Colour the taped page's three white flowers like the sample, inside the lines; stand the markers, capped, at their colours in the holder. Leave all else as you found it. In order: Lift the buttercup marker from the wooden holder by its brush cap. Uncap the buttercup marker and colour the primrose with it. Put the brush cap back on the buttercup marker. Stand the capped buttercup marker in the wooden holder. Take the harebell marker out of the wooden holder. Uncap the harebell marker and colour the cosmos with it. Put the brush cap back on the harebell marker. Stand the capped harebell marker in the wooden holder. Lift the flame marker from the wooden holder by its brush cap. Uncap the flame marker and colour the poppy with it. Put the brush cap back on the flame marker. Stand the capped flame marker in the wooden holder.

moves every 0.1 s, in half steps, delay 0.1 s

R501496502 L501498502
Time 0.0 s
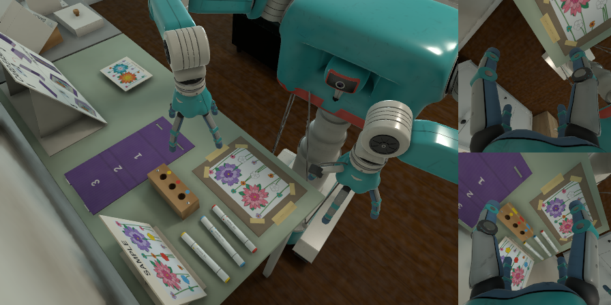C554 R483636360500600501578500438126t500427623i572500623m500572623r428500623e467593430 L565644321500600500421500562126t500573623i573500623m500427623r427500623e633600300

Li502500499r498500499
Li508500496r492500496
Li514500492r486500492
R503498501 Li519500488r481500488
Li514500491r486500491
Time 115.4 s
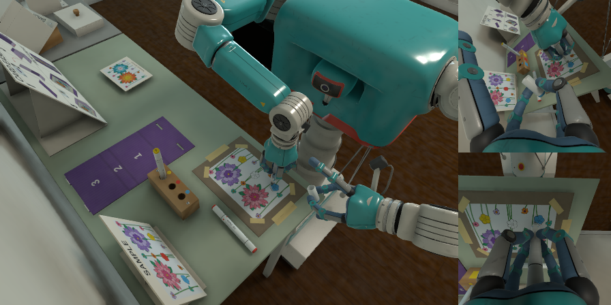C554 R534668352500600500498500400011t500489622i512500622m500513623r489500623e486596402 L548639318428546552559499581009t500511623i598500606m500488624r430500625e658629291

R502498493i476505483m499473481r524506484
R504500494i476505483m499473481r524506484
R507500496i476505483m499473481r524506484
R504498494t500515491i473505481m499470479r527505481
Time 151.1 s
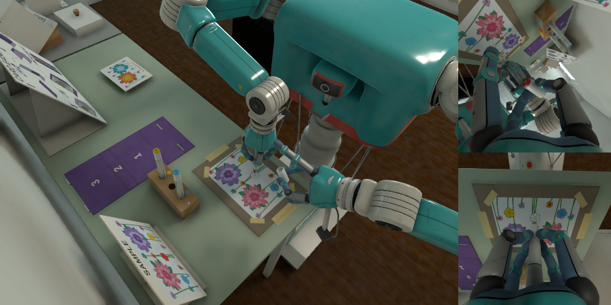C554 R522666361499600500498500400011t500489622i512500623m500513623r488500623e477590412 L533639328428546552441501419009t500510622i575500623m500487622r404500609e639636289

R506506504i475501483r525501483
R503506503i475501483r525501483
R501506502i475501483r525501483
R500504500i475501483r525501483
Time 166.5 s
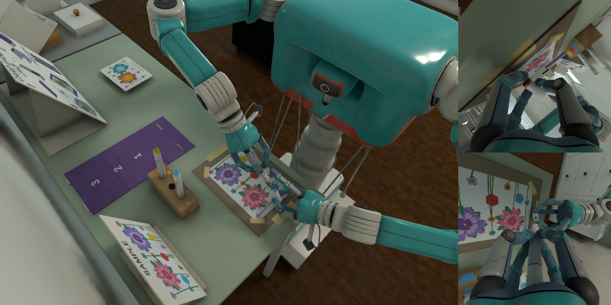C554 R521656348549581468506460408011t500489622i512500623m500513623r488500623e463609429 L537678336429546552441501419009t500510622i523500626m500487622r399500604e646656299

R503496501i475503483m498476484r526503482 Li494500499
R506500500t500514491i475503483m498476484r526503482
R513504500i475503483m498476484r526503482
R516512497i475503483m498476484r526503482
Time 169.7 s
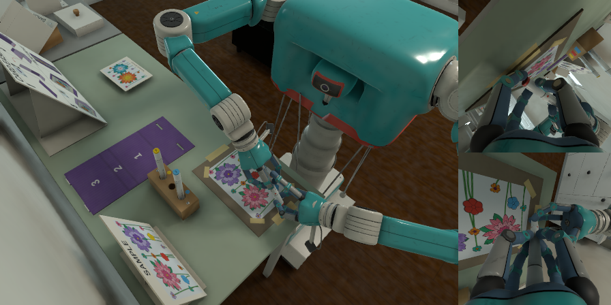C554 R529667343548582468506460408010t500489622i512500623m500512623r489500623e467614422 L538679336430549552441501419009t500510622i524500628m500487622r399500604e647655299

R495488510
R492480509 L492484507
R492474507 L495482504
R489464506 L490472503i494500498
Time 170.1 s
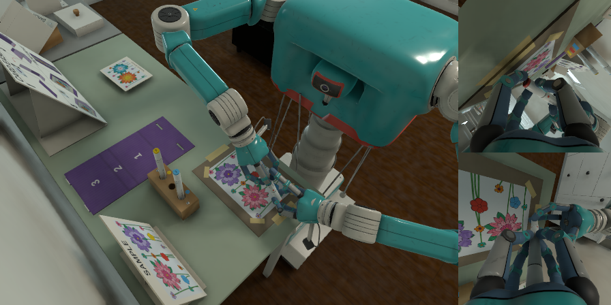C554 R527663344548581468506460408010t500489622i512500623m500512623r488500623e466612424 L536677337429546552441501419009t500510622i523500627m500487622r399500604e646655299

R483452507 L486458502
R482444508 L482450504i495500499
R481442506 L482448504
R481442506 L482448504
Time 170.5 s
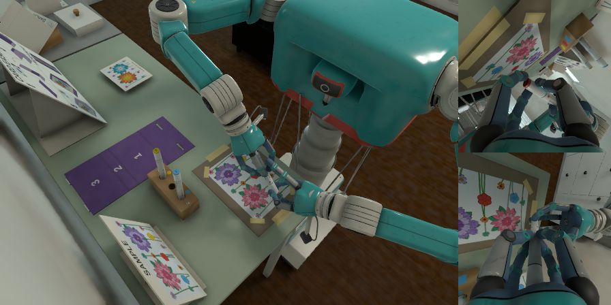C554 R523653345548581468506460408010t500489622i512500623m500512623r488500623e464608427 L532666338428546552441501419009t500510622i523500627m500487622r399500604e641651296

R479440507e495470512 L480448504
R483450507e497470511 L484458503
R489466506e498486507 L492472501
R495480504e499496503 L498486501
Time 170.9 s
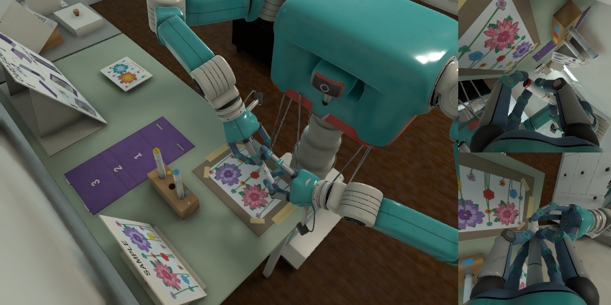C554 R520644346548582467506460409010t500489622i512500623m500512623r488500623e464602429 L529657338428546552441500419009t500510622i523500627m500487622r399500604e635647294

R499492503 L500500500
hold
hold
Lt500480486i496500499m500530477
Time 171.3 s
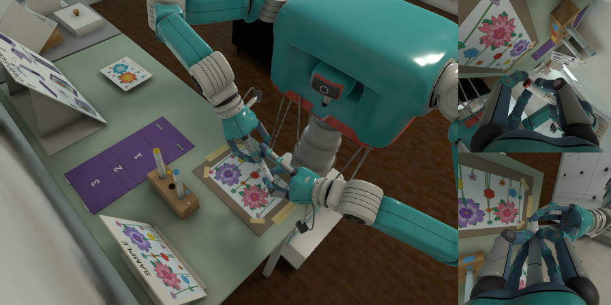C554 R519643346548582468506460408010t500489622i512500623m500512623r488500623e464602429 L528656338428546552441501419009t500510622i523500627m500487622r399500604e635648293

Lt500490494i498500500m500516491
L503502497t500501500i499500500m500500501
Lt500502500i499500500m500499500
L506502498t500503500i499500500m500498500
L512496492t500503500m500497499
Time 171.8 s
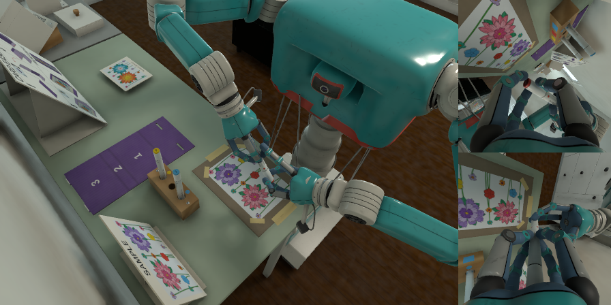C554 R519643346548581468506460408010t500489622i512500623m500512623r488500623e464602429 L529657338428546552441501419015t500512623i523500627m500484623r399500604e635648293

Rt500519488i471500478m500471478r531500477 L522486484t500509500i518500502m500493499r501500501
Rt500515491i476500484m500476484r525500483 L539474473499500498500t500509500i548500497m500492499r503500503
R499498503 L556462459496500495500i552500493m500495500r503500503
R490498501503500503500 L559454454486500483500i544500487r503500503
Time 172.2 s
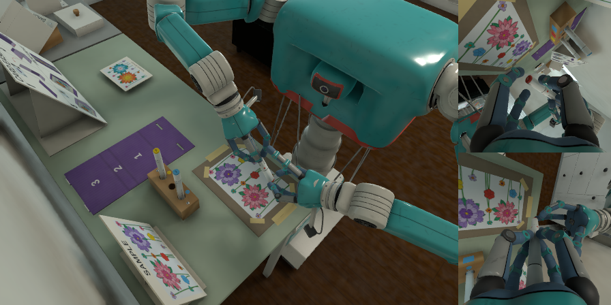C554 R519643346549581468506460408010t500488622i512500623m500512623r488500623e463602429 L535653333429547552442501419029t500520623i551500629m500478622r401500606e644642292

R474498504507502508500 L553454456478502469500i527500488m500500501
R447500506513506515500 L543458459473502462500i521500487
R423500508517508520500 L540462460471502461500
R408498509520508523500 L538462460471500461500t500501501i510500492
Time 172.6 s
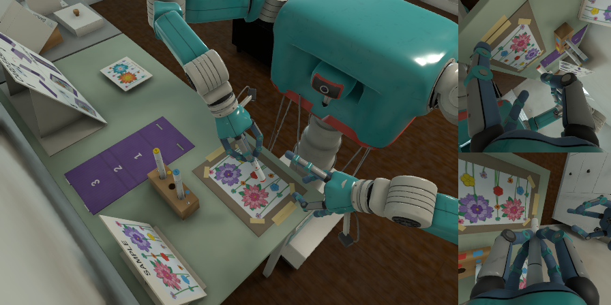C554 R511643347541587473506467406011t500488622i512500623m500512623r488500623e464599430 L546644323442570543441501419032t500522623i588500615m500477623r403500608e645624287

R399498507521510527500 L536460463471500461500i506500495
R397498500522510529500 L536462463470502459500i504500497
R399500493522510529500t500517490i474500482m500475483r527500481e521472468 L538462462470502459500
R399500486522510529500 L538464462471500461500
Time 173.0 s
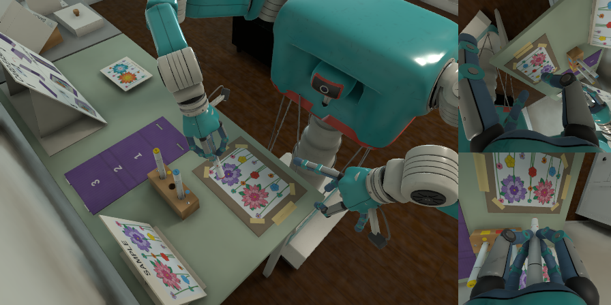C554 R488644348522596485504484401010t500488622i512500623m500512623r488500623e466594426 L555637314467591525441501419033t500523624i596500608m500477623r403500608e638610285

R402500483520510529500t500519488i471500479m500472480r530500478 L536464463471500461500
R420514486517510526500t500521486i469500476m500469476r532500475 L531468467474500464500e470452504
R440526490512508519500t500522485i468500474m500468475r533500473 L525472473478502471500e483450506
R467526494506504511500 L520480483484502482500e489464506
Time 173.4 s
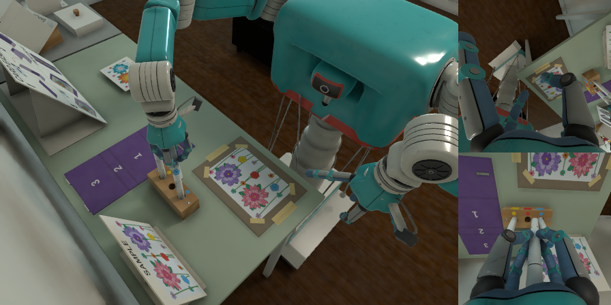C554 R467647345501600499498499400010t500489622i512500623m500512623r488500623e472594417 L564629306495600505441501419033t500523624i596500608m500477623r403500608e632599286

R489520497t500516489i474500482m500475482r527500481 L513486489490500489500e495478504
R498510501t500515490i476500484m500476484r525500483
hold
hold
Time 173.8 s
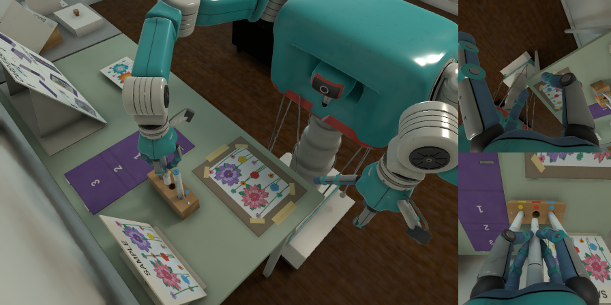C554 R465651344499600500498500400010t500488622i512500623m500512623r488500623e472596416 L565628304501600500441501419033t500523624i596500608m500477623r403500608e631596287

hold
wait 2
R504498501
R507502502
R508506504
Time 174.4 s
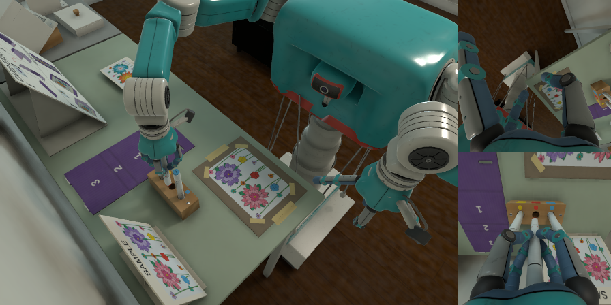C554 R466651344499600499497499400010t500488622i512500623m500512623r488500623e472596417 L565628304501600500441501419033t500523624i596500608m500477623r403500608e631596287

R508508504
R508506504
R508506504
R505506503
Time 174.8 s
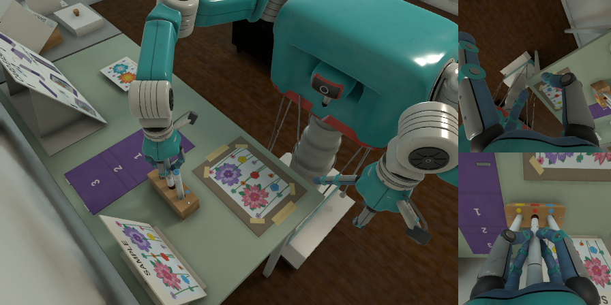C554 R467653345499600499498499400010t500488622i512500623m500512623r488500623e471597417 L565628304501600500441501419033t500523624i596500608m500477623r403500608e631596287

R503508501
R503508501
R501508502
R501508502
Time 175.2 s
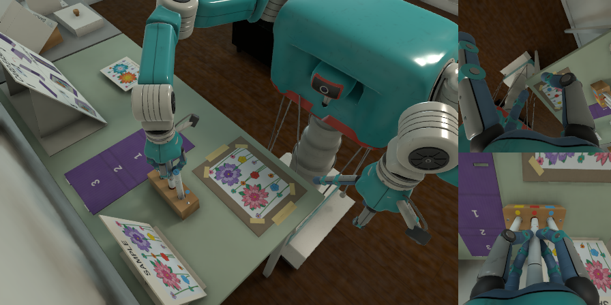C554 R467656345499600499498499400010t500488622i512500623m500512623r488500623e471598417 L565628304501600500441501419033t500523624i596500608m500477623r403500608e631596287

R501508502
R503508501
R502508499
R502508499
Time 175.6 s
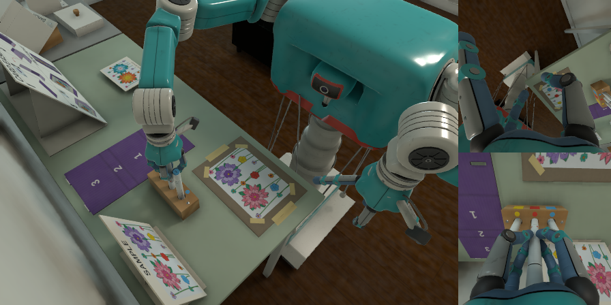C554 R467658345499600499498499400010t500488622i512500623m500512623r488500623e471599417 L565628304501600500441501419033t500523624i596500608m500477623r403500608e631596287

R501508502
R501508502
R501508502
R503510501
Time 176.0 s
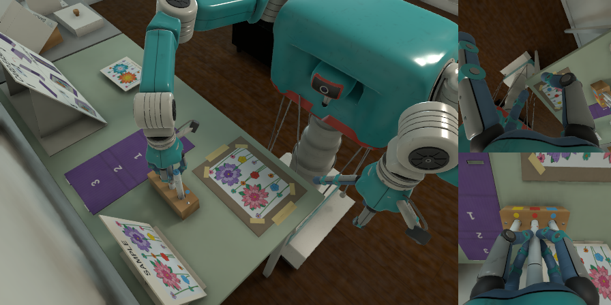C554 R467661345499600499497499400010t500488622i512500623m500512623r488500623e471601417 L565628304501600500441501419033t500523624i596500608m500477623r403500608e631596287

R503510501
R501508502
R501506502
R502508499
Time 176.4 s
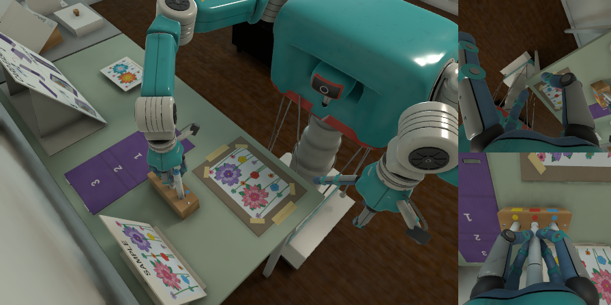C554 R467663345499600499497499400010t500488622i512500623m500512623r488500623e471602417 L565628304501600500441501419033t500523624i596500608m500477623r403500608e631596287

R502508499e503500495
R501508502
R501508502 L503496501
R501508502
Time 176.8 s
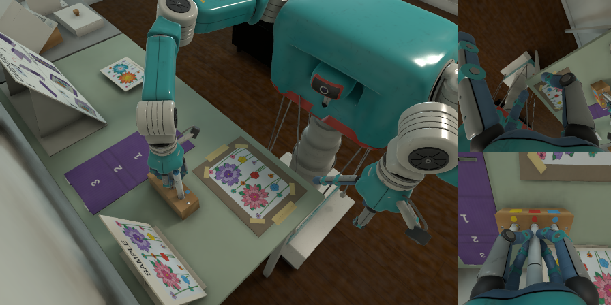C554 R467666345499600499498499400010t500488622i512500623m500512623r488500623e471602417 L565628304501600500441501419033t500523624i596500608m500477623r403500608e631597287

R501508502
R501496502t500519488i471500479m500472480r530500478
hold
hold
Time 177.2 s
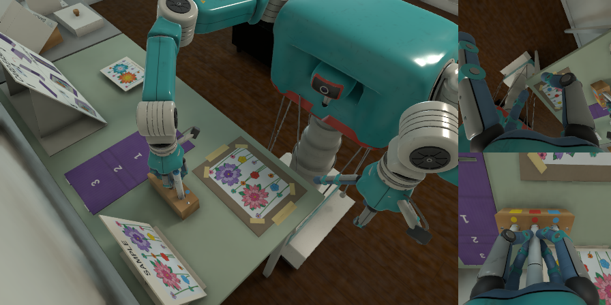C554 R467666345499600500498500400010t500489622i512500623m500512623r488500623e471602417 L565628304501600501441501419033t500523624i596500608m500477623r403500608e631597287

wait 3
Rt500510495i484500491m500485492r516500491
R503496501t500500499i499500500m500499500r501500500
Rt500499500i501500500m500501500r499500500
Rt500498500i502500500m500502500r498500500
Rt500497500i503500499m500503499r497500499
R500494500t500492500i508500499m500508499r491500499
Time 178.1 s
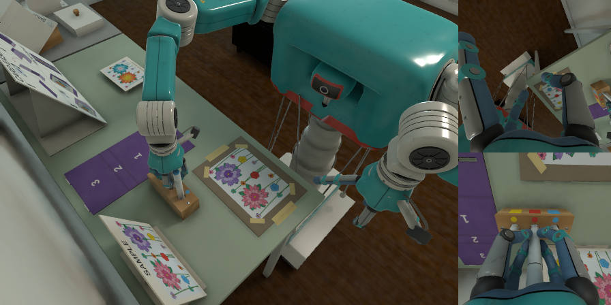C554 R467665345499600499497499400016t500485623i515500623m500515623r485500624e471602417 L565628304501600500441501419033t500523624i596500608m500477623r403500608e631596287

R501484502t500486500i514500499m500514499r485500499
R503468501i512500500m500512500r488500500
R503440501
R503416501
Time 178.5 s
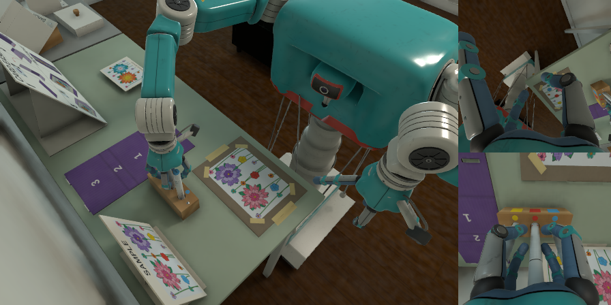C554 R467659345499600499498499400042t500472623i527500623m500527623r473500623e471599417 L565628304501600500441501419033t500523624i596500608m500477623r403500608e631597287

R501400502
R502396506e513446500
R506408532
R510428564
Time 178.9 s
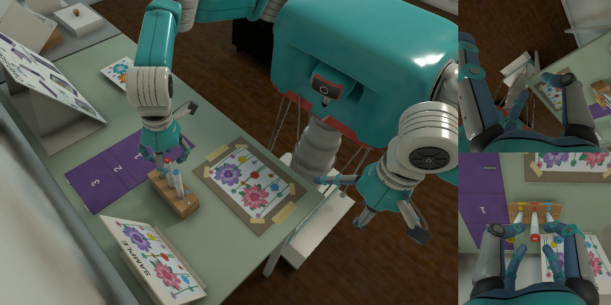C554 R468640346499600499498499400044t500472623i528500623m500529623r472500623e472588420 L565628304501600501441501419033t500523624i596500608m500477623r403500608e631597287

R511456591
R514476603
R516486606502500499500
R516486608e478482602
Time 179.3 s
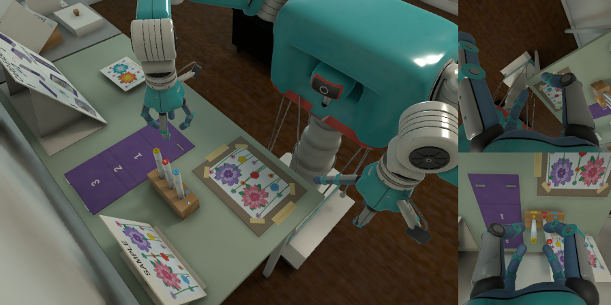C554 R470632365499600499498499400044t500471623i528500623m500529623r472500623e464583440 L565628304501600501441501419033t500523624i596500608m500477623r403500608e631597287

R517486610
R516486608
R514488594
R513490578
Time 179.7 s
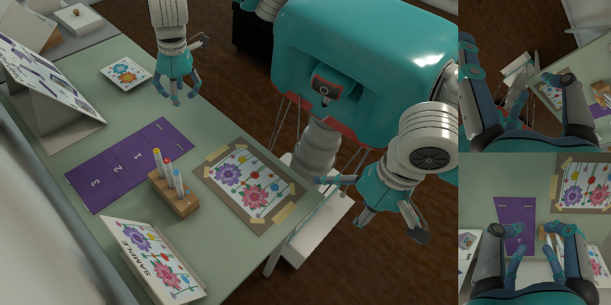C554 R473630389499600499497499400044t500471623i528500623m500529623r472500623e462581462 L565628304501600501441501419033t500523624i596500608m500477623r403500608e631597287

R509492554
R504494532
R502496514
hold
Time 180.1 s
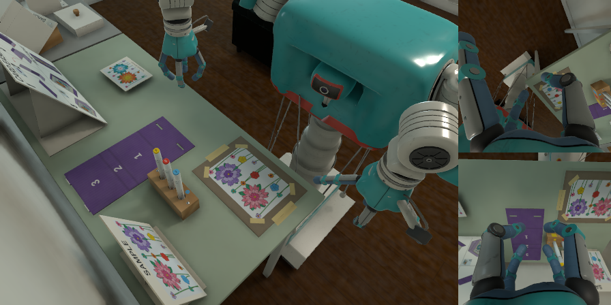C554 R474629399499600500497500400044t500471623i528500623m500529623r472500623e462581470 L565628304501600501441501419033t500523624i596500608m500477623r403500608e631597287

hold
hold
hold
hold
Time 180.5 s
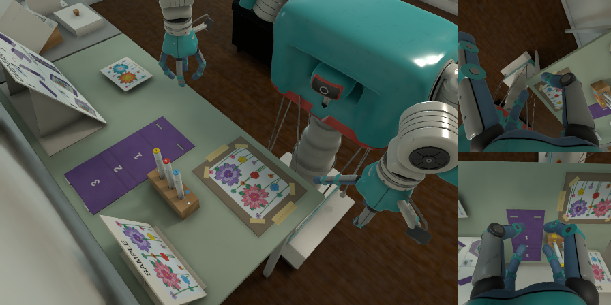C554 R474629399499600500498500400044t500471623i528500623m500529623r472500623e462581470 L565628304501600500441501419033t500523624i596500608m500477623r403500608e631597287

hold
hold
hold
hold
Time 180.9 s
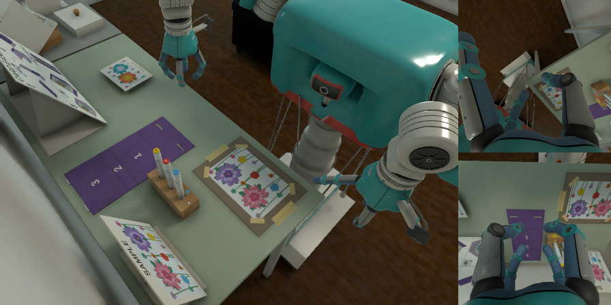C554 R474629399499600500498500400044t500471623i528500623m500529623r472500623e462581470 L565628304501600500441501419033t500523624i596500608m500477623r403500608e631597287

hold
hold
hold
hold
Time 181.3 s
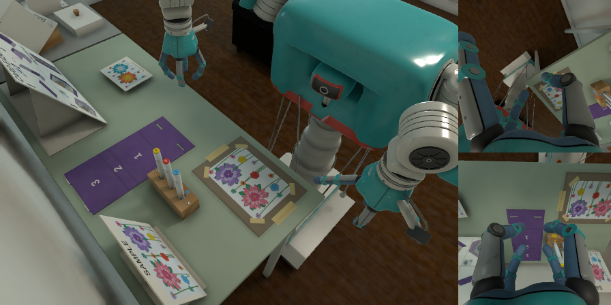C554 R474629399499600500498500400044t500471623i528500623m500529623r472500623e462581470 L565628304501600500441501419033t500523624i596500608m500477623r403500608e631597287

done
